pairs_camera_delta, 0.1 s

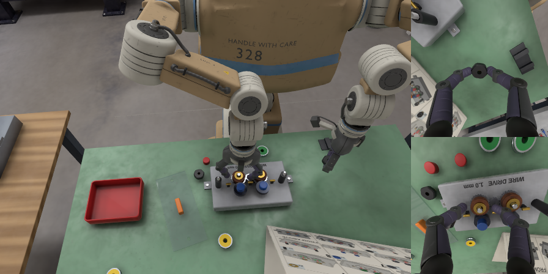R 93 108 739, 5 56 83, 99 7 -10, 47, tips 0 -32 146, 0 31 147. L 338 63 718, 5 56 82, 50 -73 47, 25, tips 0 21 146, 0 -21 147. Base. Camera 731, -5 -56 -82

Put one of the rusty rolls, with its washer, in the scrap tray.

R: position x=+0 y=+2 z=+3 rotation rx=-0.1 ry=+0.1 rz=+0.0 grip=-10 thumb thumb_x=+0 thumb_y=+5 thumb_z=+0 index index_x=+0 index_y=-5 index_z=+0 | L: position x=+0 y=+0 z=+0 grip=-15 thumb thumb_x=+0 thumb_y=-16 thumb_z=-5 index index_x=+0 index_y=+24 index_z=-10 | base forward=+0 left=+0 turn_left=+0.0
